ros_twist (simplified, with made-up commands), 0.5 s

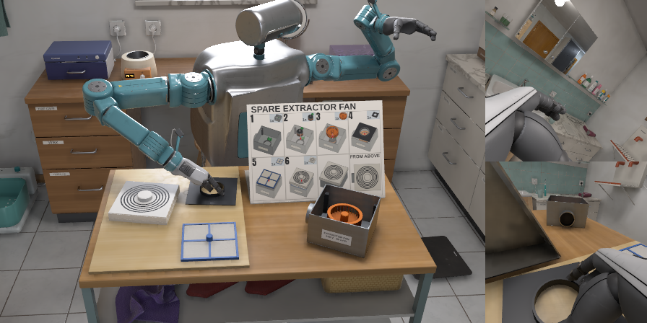R 352 -296 910, -19 54 -82, 95 32 0, 47, tips 15 8 125, 15 95 126, 6 44 66. L 404 389 1309, 91 -40 -11, -41 -91 -5, 96, tips 15 12 123, 21 -106 124, 4 -106 125. Base. Camera 1605 -817 1818, -76 39 -52, 45 89 1

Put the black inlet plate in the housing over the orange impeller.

right_twist: {linear: {x: 0.048, y: -0.029, z: 0.195}, angular: {x: 0.00, y: 0.00, z: 0.00}}
right_gripper: {position: 0.032}
right_thumb: {thumb_x: 0.000, thumb_y: 0.000, thumb_z: 0.000}
right_index: {index_x: 0.000, index_y: 0.000, index_z: 0.000}
right_middle: {middle_x: 0.000, middle_y: 0.002, middle_z: -0.007}
left_twist: {linear: {x: 0.000, y: 0.000, z: 0.000}, angular: {x: 0.00, y: 0.00, z: 0.00}}
left_gripper: {position: 0.096}
left_thumb: {thumb_x: 0.000, thumb_y: 0.000, thumb_z: 0.000}
left_index: {index_x: 0.000, index_y: 0.000, index_z: 0.000}
left_middle: {middle_x: 0.000, middle_y: 0.000, middle_z: 0.000}
cmd_vel: {linear: {x: 0.000, y: 0.000}, angular: {z: 0.000}}
